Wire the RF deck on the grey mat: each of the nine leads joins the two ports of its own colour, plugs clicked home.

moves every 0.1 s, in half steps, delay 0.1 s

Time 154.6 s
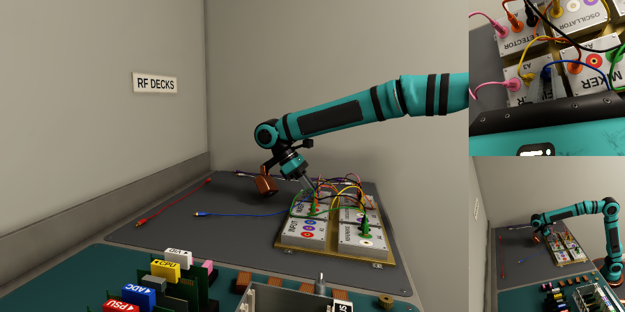C511 R566578467557578474458500409022

hold
hold
hold
R484476504
R465456513501500502500
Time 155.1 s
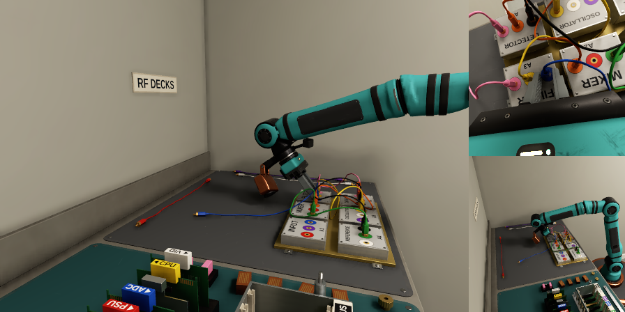C511 R566578467556579474458500409021

R441448525503500508500
R431448530507500517500
R443426526513500532500
R458402513521498546511
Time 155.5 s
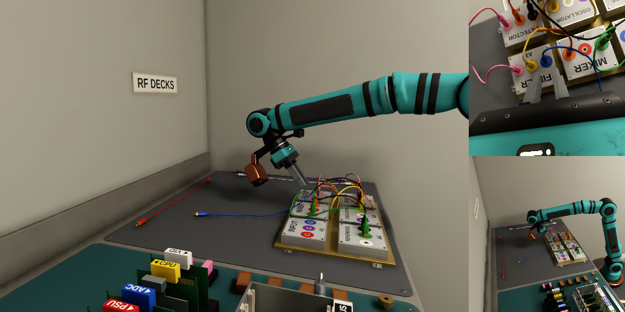C511 R556570471552582476458500409021

R440412492523492552500
R403448474523486552500
R375482467520480552500
R377492465520478555500
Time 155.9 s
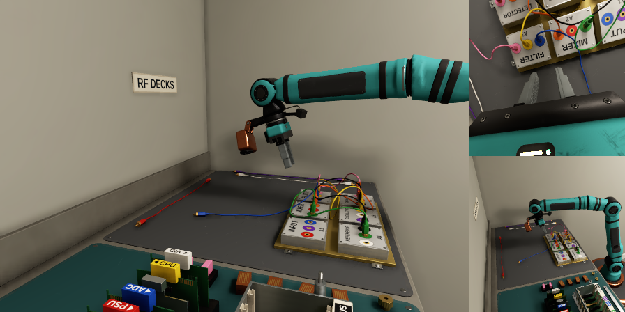C511 R544555472526596489462500408032

R391492465518478559500
R401494468516478560500
R403496471513478559500
R404496473510478559500
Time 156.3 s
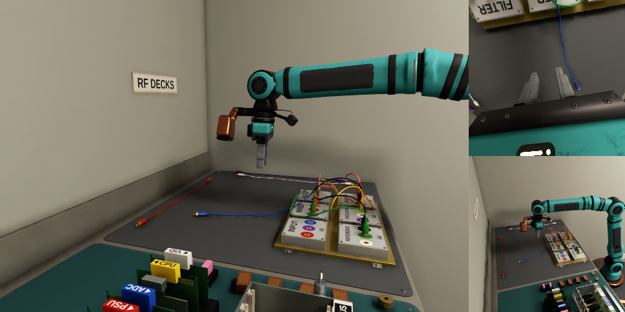C511 R522555466492600502475500403032

R406498472509478560500
R406502472507478561500
R406512472504478561500
R406528472503478559500
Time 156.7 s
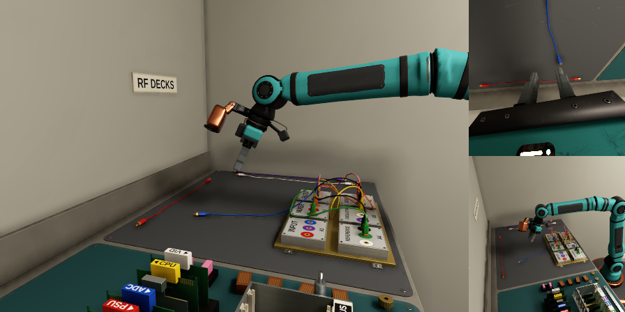C511 R503555461455589504490500401032

R413558474502480555500
R423580479501482549500
R445582485498488536500
R465568493499494523500
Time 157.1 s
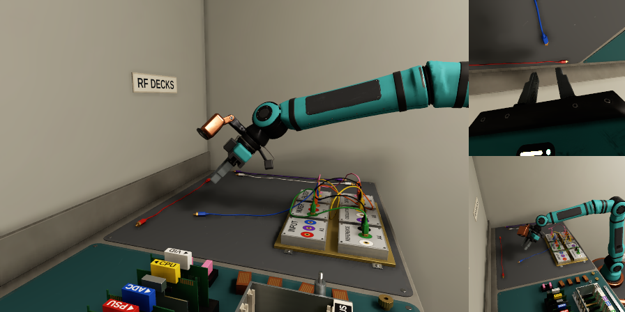C511 R486564457428569498504500400032

R484540494499498513500
hold
hold
hold
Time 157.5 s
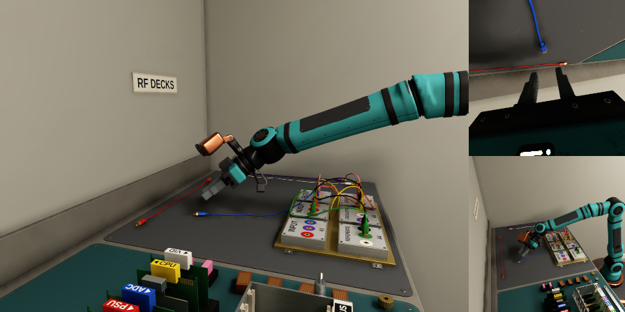C511 R481573456421561495506500400032

hold
R492548496500498500500
R482590496
R483588497
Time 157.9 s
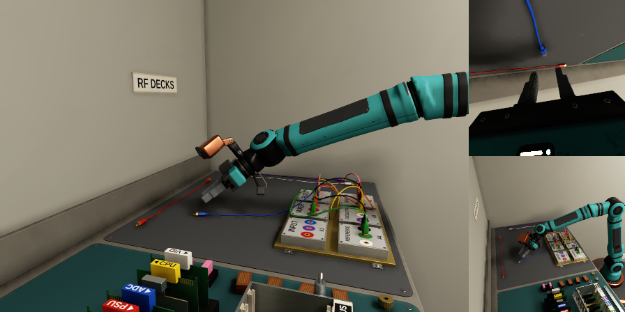C511 R481578455421560495507500400032

R493546497498500501468
R503508498
R502500499500500500500
hold
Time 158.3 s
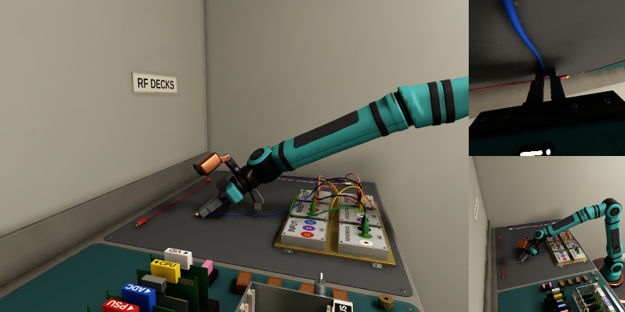C511 R479587455420560494507500400013

hold
hold
R506470498499500496500
R514438495500500490500
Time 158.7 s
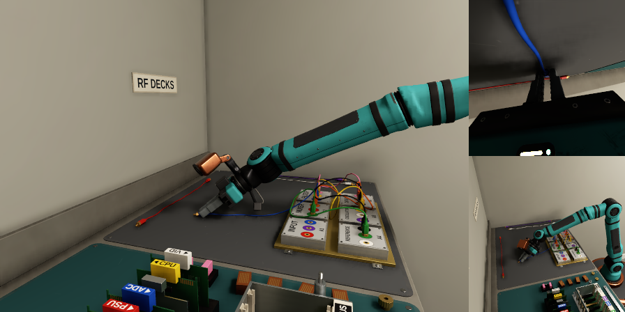C511 R479587455421560494507500400012

R528400487502500482500
R545384480503500473500
R561378476503500463500
R573384472504498458500
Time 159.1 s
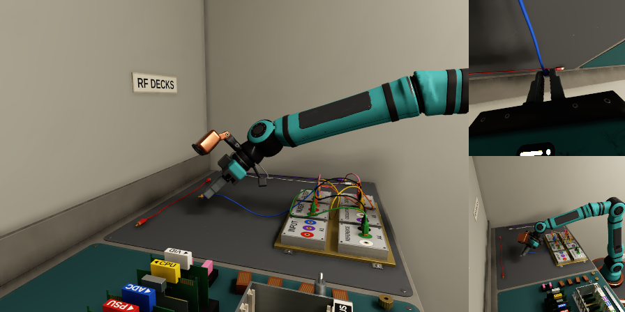C511 R486566452431573494508500400012

R588404464504498448500
R601426459507498441500
R613454456507500434500
R617476453505498432500
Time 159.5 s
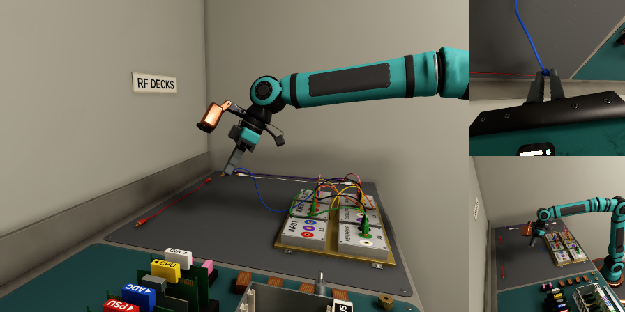C511 R501553446456590497508500400012

R618492452505498432500
R620498451505498432500
R627506448505498432500
R627516448505498435500
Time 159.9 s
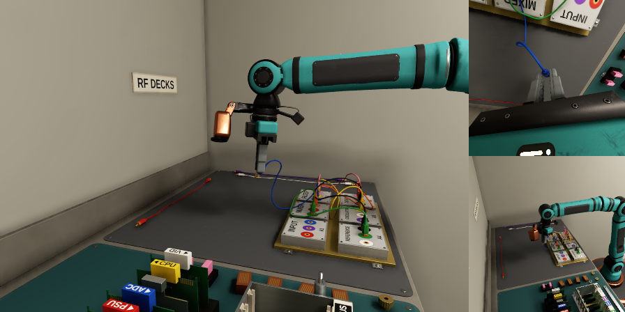C511 R523551437497600500509501400012

R614526453503498446500
R591530462501498460500
R554522476501500477500
R525510487
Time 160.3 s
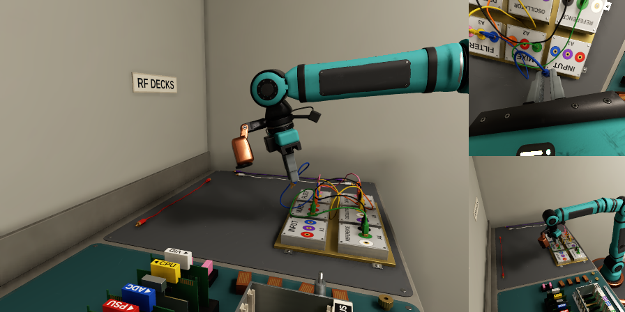C511 R542556430529596503509500400012

hold
R502500499
hold
hold
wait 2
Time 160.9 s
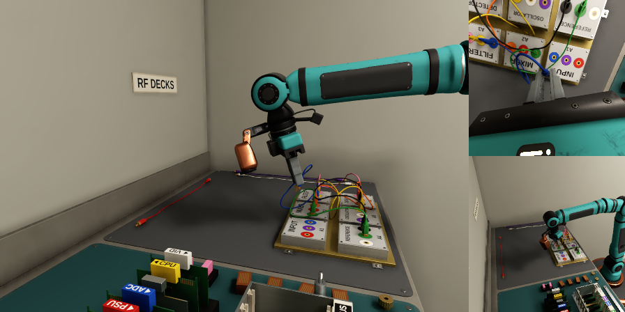C511 R544556429531595503509500400012

R503500500
hold
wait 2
R513500491502500482500
R526504484504500465500
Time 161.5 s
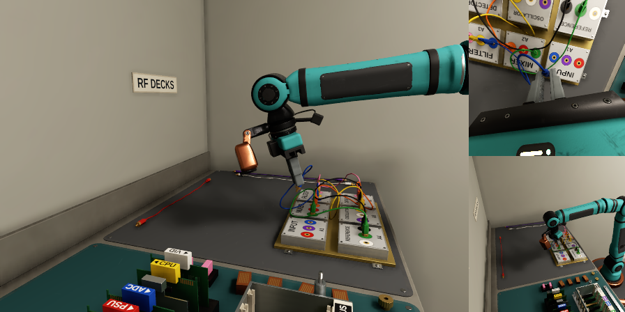C511 R544557429531595503509500400012

R532514477505500452500
R535524477505500449500
R527550483503500463500
R514574492
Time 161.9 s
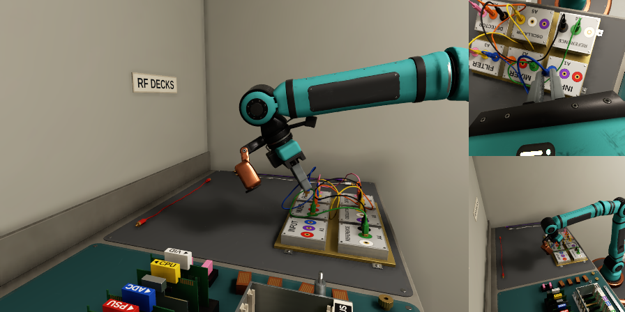C511 R549560425557582506509500400012

R505574496
R503556498500500500500
R502536499
R503524500
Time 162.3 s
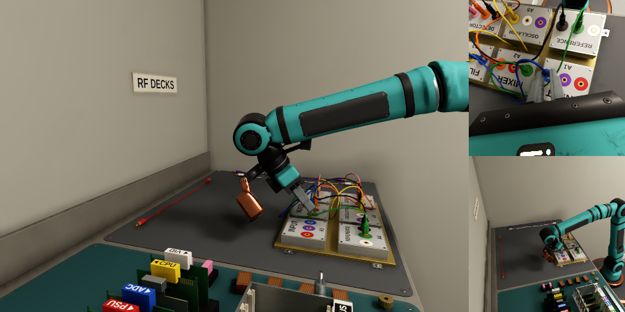C511 R550572424561579506509500400012

R503518500
R504516499
R507518500
R507520500
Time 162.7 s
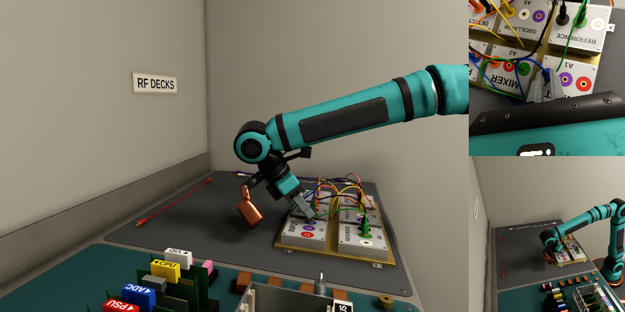C511 R550576424560579506509500400012

R507518500
hold
hold
hold
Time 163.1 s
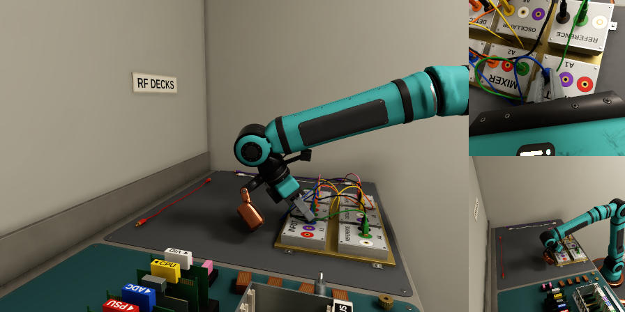C511 R551577424561579506510500400012

hold
hold
R507514500
R507516500
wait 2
R504506499
R503496498
R503494498
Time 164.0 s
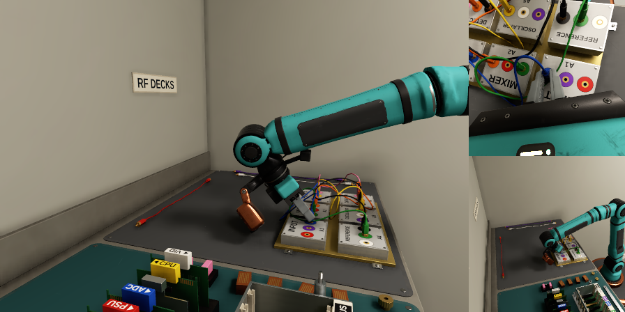C511 R551577424561579506509500400012

hold
hold
hold
hold
R503494498500500500510
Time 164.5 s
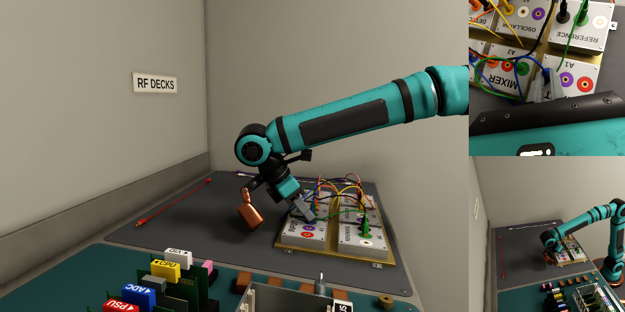C511 R551577424560580506510500400012

R503494498500500500509
hold
hold
R500498500
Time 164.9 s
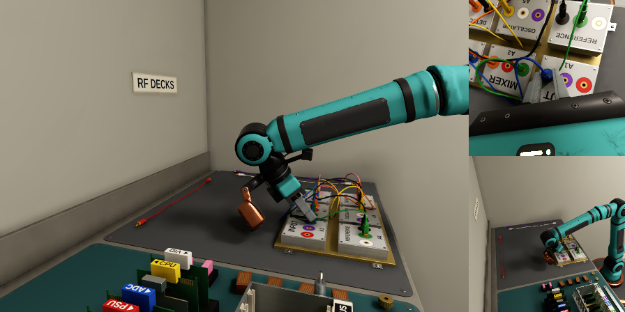C511 R551577424560580506510500400021

hold
hold
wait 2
R484478499
R463458497
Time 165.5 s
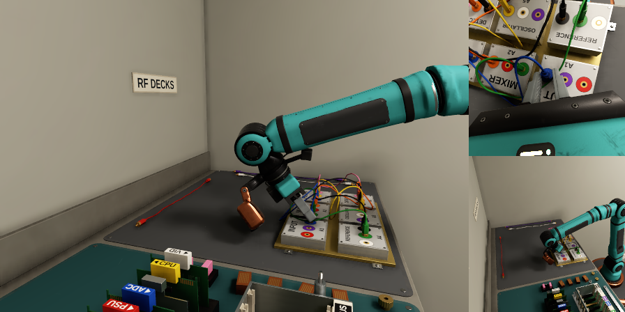C511 R551577424560580506510500400021

R435448492500500507500
R423448492498500518500
R437424494496500535500
R457404506495504548511
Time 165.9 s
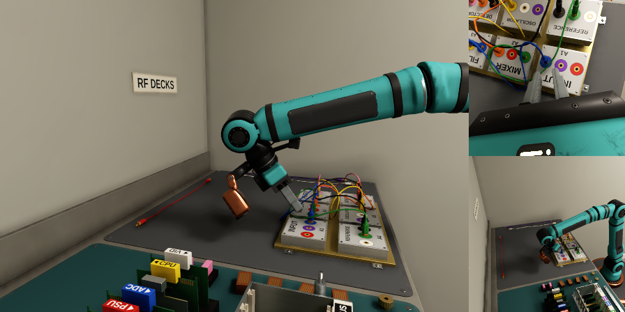C511 R540569423557582506510501400021

R463416544498514548500
R453452588499528540500
R438486619499540533500
R436496627502546533500
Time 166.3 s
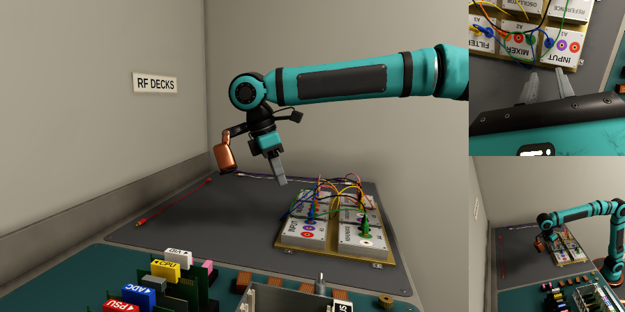C511 R530555433529596500498501400032

R441494624506552535500
R443496620511554536500
R444498617514554537500
R442500615518554536500
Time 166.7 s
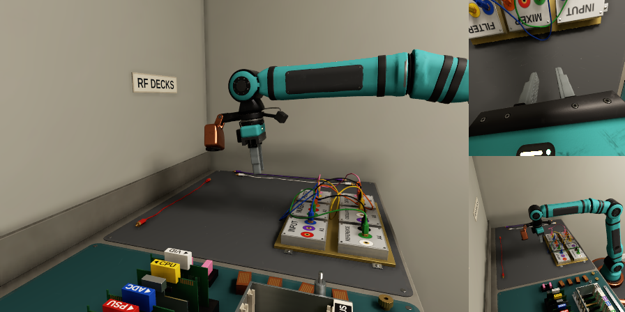C511 R518555456507600497465500406032

R444498614520556535500
R444496614523556532500
R444498617527554530500
R442500615528554529500
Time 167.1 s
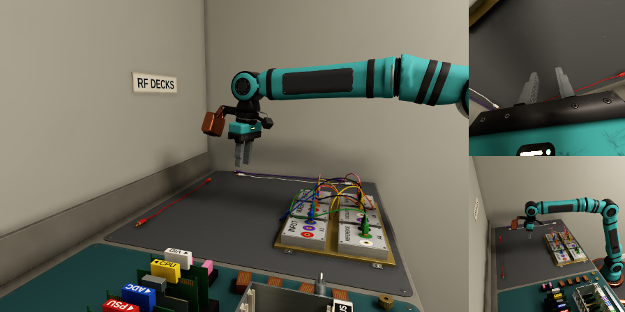C511 R507555478488599511434500425032

R444498614531554527500
R444496614534556523500
R444496614536556519500
R442498615537554518500
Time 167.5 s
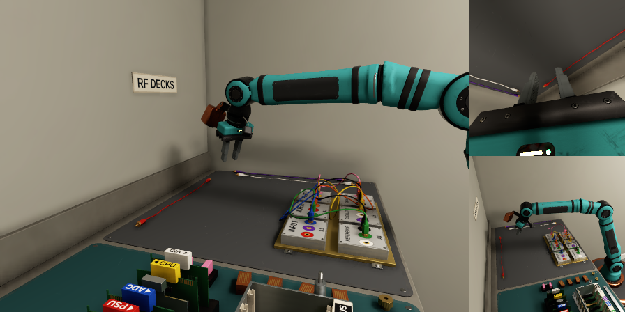C511 R498555497481593532414500448032

R443498612539554514500
R445500611540554511500
R443510612541554505500
R446526613540554504500
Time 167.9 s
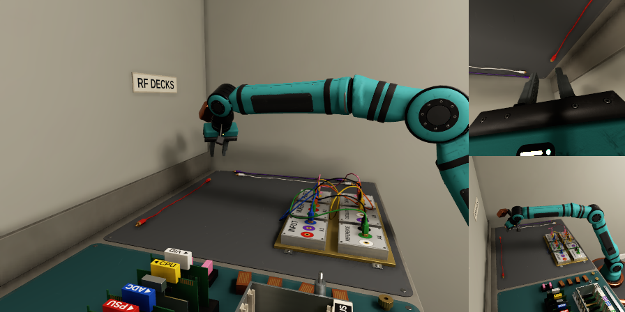C511 R487555518489581558402500481032

R450556602537548500500
R460580585530540498500
R473582559522528496500
R485568538515518497500
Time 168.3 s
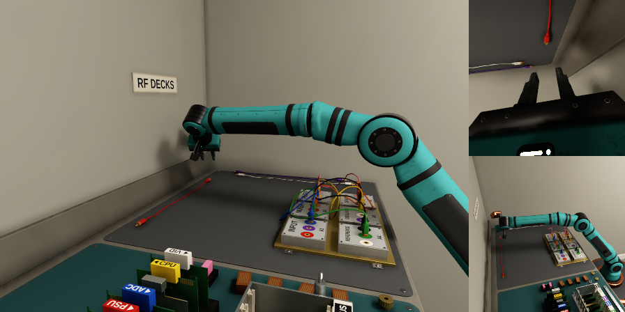C511 R478564538509566574401500512032

R494538516
hold
hold
hold
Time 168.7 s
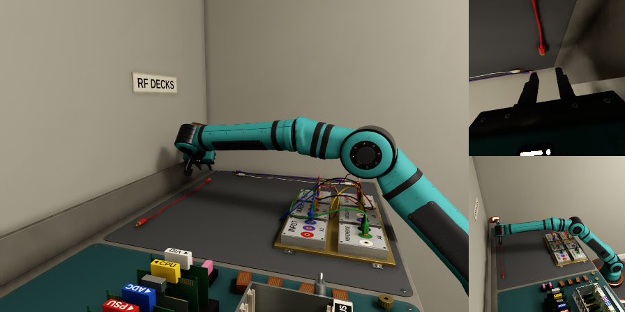C511 R476574543516561577402501520032

hold
R504544512503502500500
R506584523504502502500
R504584522503502500500
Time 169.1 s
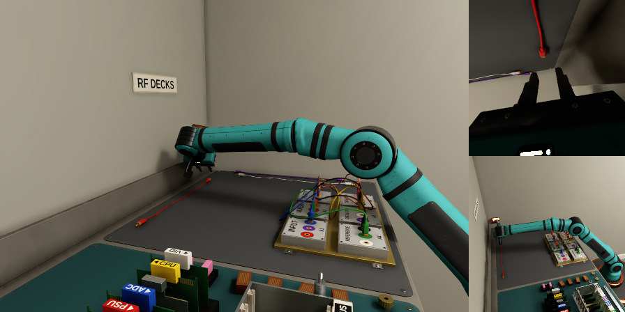C511 R476578544516561578402500521032

R504542509501502502468
hold
R502498496500500500500
hold
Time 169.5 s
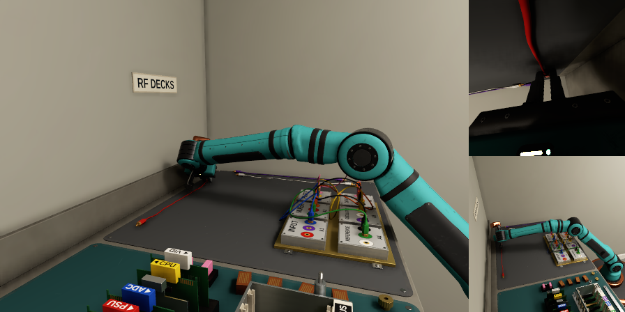C511 R477587546517560578402499522013

hold
hold
R505468494498498501500
R511436487494494502500
R523396474490488503500
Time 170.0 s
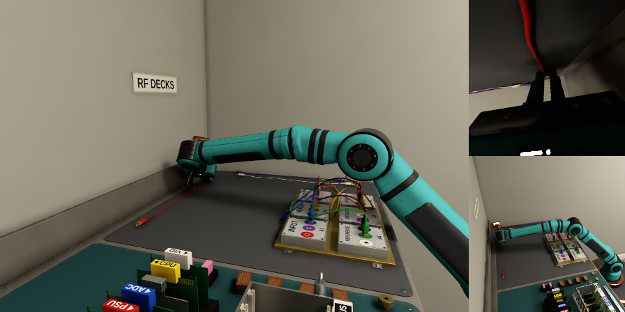C511 R477586546517560578402500521012

R534378461485482503500
R543374447480478502500
R552382435475474503500
R564404422468468501500
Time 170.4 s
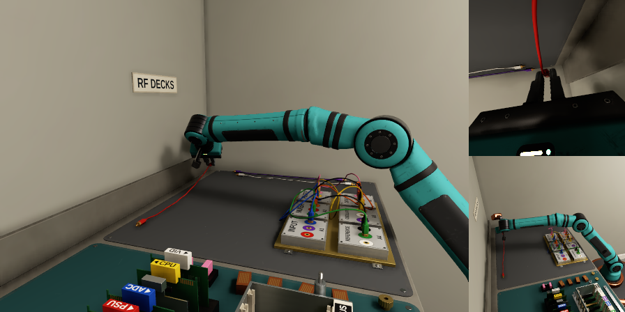C511 R482566540508567574401500511012

R577428408463464500500
R587456395459460498500
R594478388457456494500
R598492383454454491500
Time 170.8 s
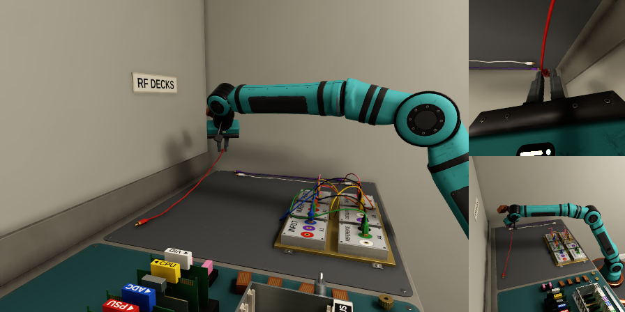C511 R495552524494582557401500489012

R598498380453454487500
R600500379454454481500
R602500378456452477500
R603500376458452476500
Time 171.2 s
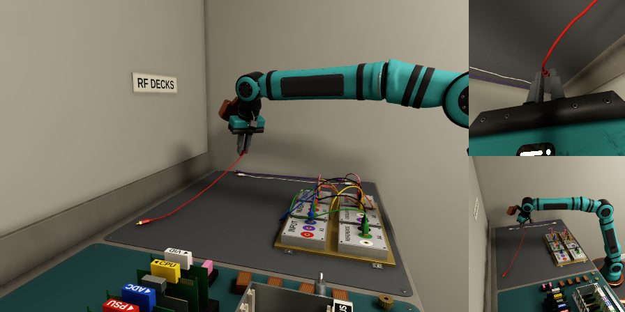C511 R513551502488595529408500460012

R605500378459452473500
R605500378461454469500
R603502379464454464500
R603510379470456465500
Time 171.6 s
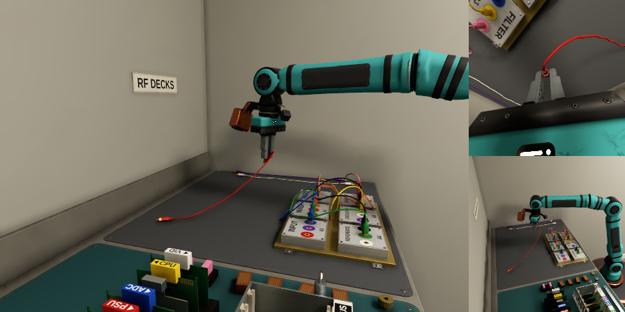C511 R532551479499600501425500433012

R599518384474460467500
R586526404480468472500
R565530426486478478500
R538522458492488486500
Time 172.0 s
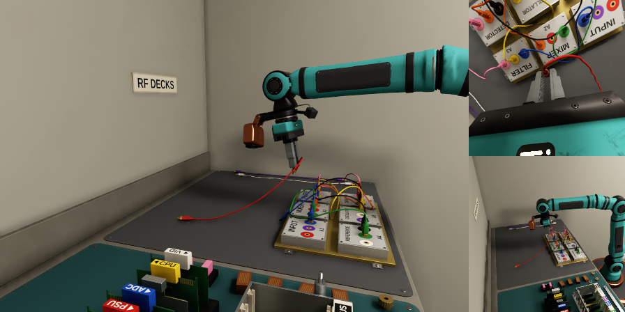C511 R550554458520597487446500416012

R519510482
hold
R502500499
hold
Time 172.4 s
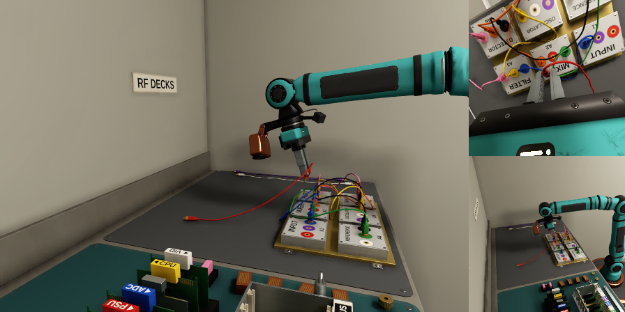C511 R554557453527595485450500413012

hold
hold
R512500482492500486500
R523502466485500472500
R531510453479500464500
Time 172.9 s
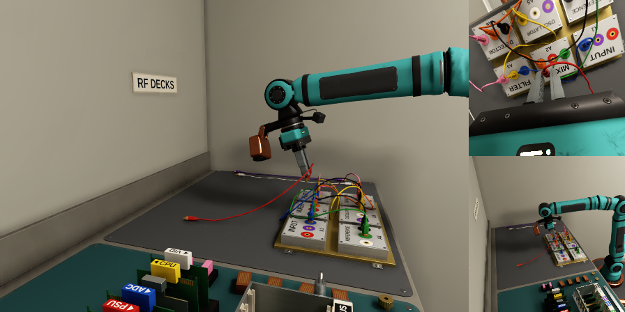C511 R555558451531593482450500413012

R532522452479500464500
R524548465483500470500
R510572483488500479500
R502574496
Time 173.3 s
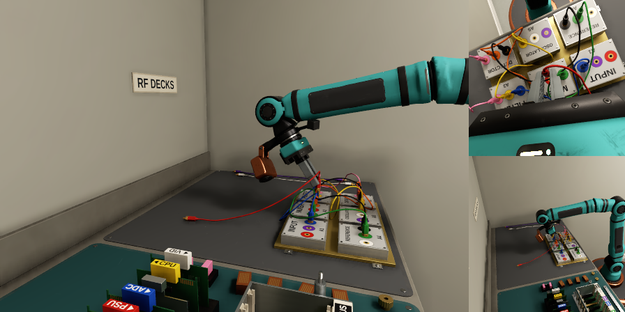C511 R560564444550582472450500413012

R502556499498500497500
R503534498
R502520499
R502512499
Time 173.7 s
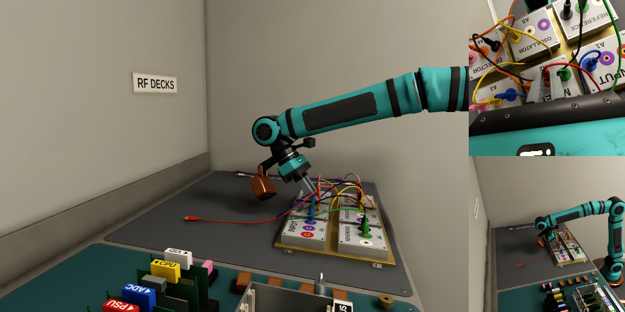C511 R560574444552580470450500413012

R500508500
hold
hold
R502502499
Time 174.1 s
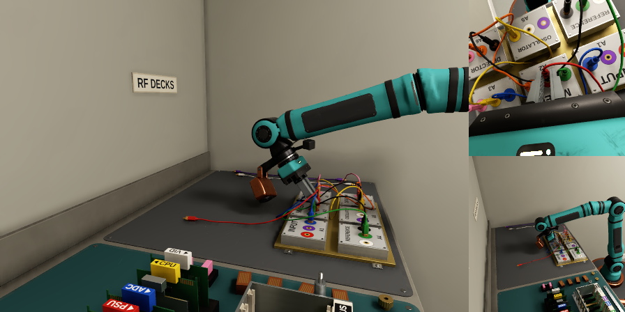C511 R560575444553579470450500413012

R499498498
R490498500501500502500
R478498504
R472498505
R472498505
